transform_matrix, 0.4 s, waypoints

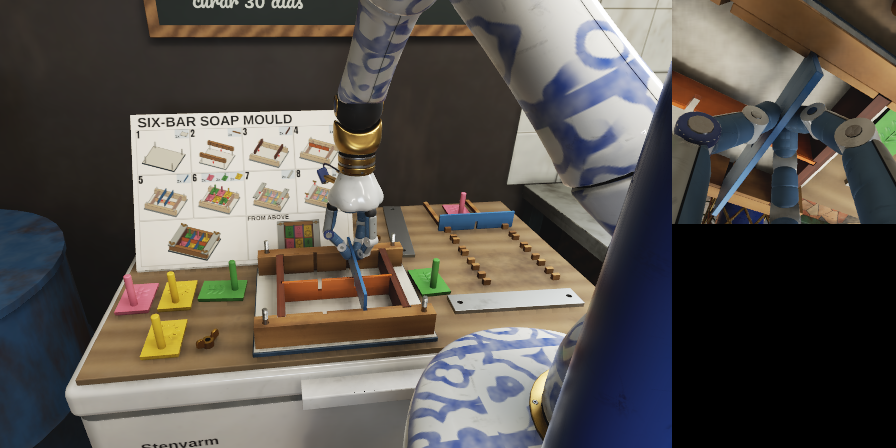R 468 186 938, -3 1 -100, 1 -100 -1, 0, tips 0 -11 145, 4 4 145, -6 4 144. Base. Camera -184 301 1336, 88 -11 -46, -12 -99 1
matrix: 1.000 0.010 -0.028 0.468 0.010 -1.000 0.006 0.186 -0.027 -0.006 -1.000 0.938; gripper: 0.000; thumb: 0.000 -0.011 0.145; index: 0.004 0.004 0.145; middle: -0.006 0.004 0.144
base: 0.000 0.000 0.000

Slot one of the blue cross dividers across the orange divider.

matrix: 1.000 0.011 -0.027 0.468 0.011 -1.000 0.006 0.186 -0.027 -0.006 -1.000 0.908; gripper: 0.036; thumb: 0.000 0.018 0.125; index: -0.028 -0.016 0.113; middle: 0.025 -0.014 0.114
